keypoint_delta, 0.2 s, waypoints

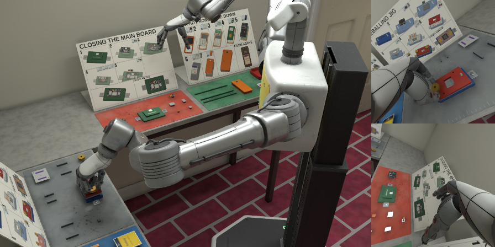R -40 855 1781, 0 100 0, -100 0 9, 104, tips 9 -10 133, 25 112 135, 7 113 135, -11 113 131. L -303 1048 1093, 0 100 1, 85 -1 52, 14, tips 15 -29 134, 17 -71 135, 7 -47 74, -11 -44 66. Base. Camera 1096, 1 58 81, 100 -1 0

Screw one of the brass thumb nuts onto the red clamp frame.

R500500500500500501500501501t500500500 L499500502491500513511500482t500500500i500500500m499500503r500500503 B500500500
